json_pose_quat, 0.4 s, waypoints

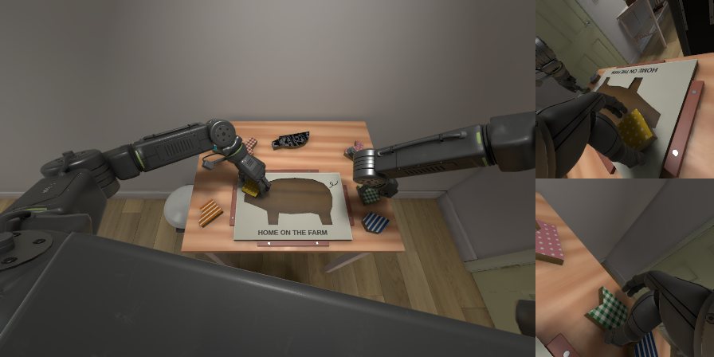R 477 -241 44, 0 0 -100, 39 -92 0, 66, tips 13 0 104, 20 78 105, 5 78 105, -8 34 55, -18 33 51. L 419 125 39, -1 0 -100, 30 96 -1, 66, tips 13 0 105, 20 -79 105, 6 -79 105, -8 -34 55, -18 -33 50. Base. Head 12 60. Camera 120 14 631, 49 10 -87, 21 -98 0
{"right": {"position": [0.477, -0.241, 0.044], "rotation": [0.001, 0.980, 0.199, 0.000], "gripper": 0.066, "thumb": [0.013, 0.000, 0.104], "index": [0.020, 0.078, 0.105], "middle": [0.005, 0.078, 0.105], "ring": [-0.008, 0.034, 0.055], "little": [-0.018, 0.033, 0.051]}, "left": {"position": [0.419, 0.125, 0.039], "rotation": [0.003, -0.150, -0.989, 0.003], "gripper": 0.066, "thumb": [0.013, 0.000, 0.105], "index": [0.020, -0.079, 0.105], "middle": [0.006, -0.079, 0.105], "ring": [-0.008, -0.034, 0.055], "little": [-0.018, -0.033, 0.050]}, "base": [0.000, 0.000, 0.000], "head": [0.210, 1.046]}

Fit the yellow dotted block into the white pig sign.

{"left": {"position": [0.419, 0.126, 0.034], "rotation": [0.002, -0.149, -0.989, 0.002], "gripper": 0.065, "thumb": [0.013, -0.002, 0.105], "index": [0.020, -0.076, 0.105], "middle": [0.006, -0.076, 0.105], "little": [-0.017, -0.033, 0.050]}}
